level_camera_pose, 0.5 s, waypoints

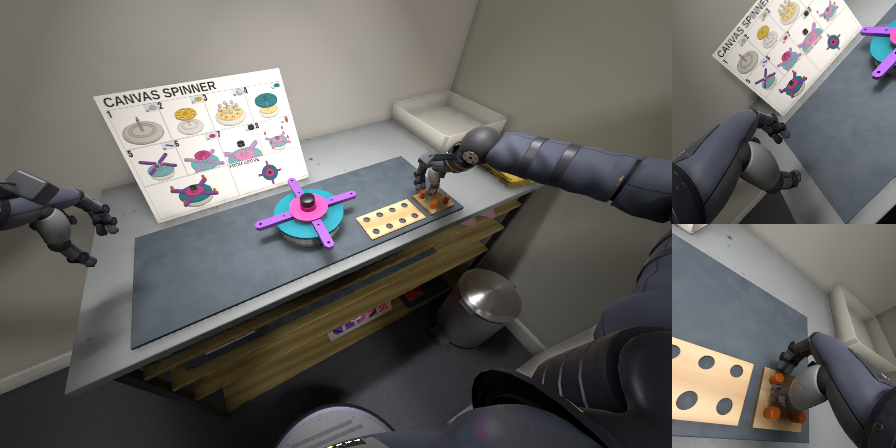R 249 458 551, 0 100 0, -23 0 97, 23, tips 15 28 124, 24 66 125, 6 66 125, -10 40 66, -22 39 59. L -387 321 253, 0 100 0, 20 0 -98, 49, tips 15 -15 125, 24 -79 125, 7 -79 126, -10 -41 66, -21 -39 59. Base. Camera 1356, 0 74 68, 100 0 0
R562615388500600500477500597023t500500500i500500500m500500500r500500500l500500500 L403580313500600500520500402049t500500500i500500500m500500500r500500500l500500500 B500500500

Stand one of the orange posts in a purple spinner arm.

R562617388500600500476500597022t500501500i500499500m500498500 Li500501500l500499499
